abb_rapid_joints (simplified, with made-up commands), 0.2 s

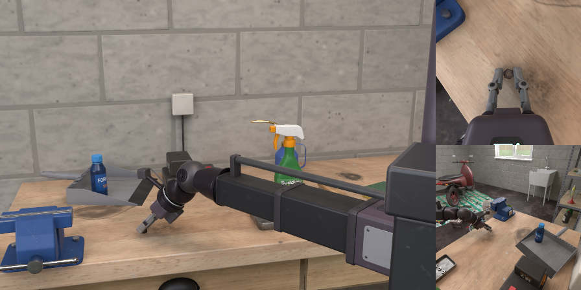R joints -79 137 140 19 -50 152, 178 874 25, -11 68 -73, 99 16 0, 17. Torso joints 547. Camera -684 105 524, 81 52 -25, 54 -84 -1
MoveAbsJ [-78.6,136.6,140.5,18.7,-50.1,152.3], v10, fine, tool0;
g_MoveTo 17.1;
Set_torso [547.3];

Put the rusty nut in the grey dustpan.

MoveAbsJ [-76.8,139.7,143.6,21.9,-45.1,150.2], v200, fine, tool0;
g_MoveTo 8.7;
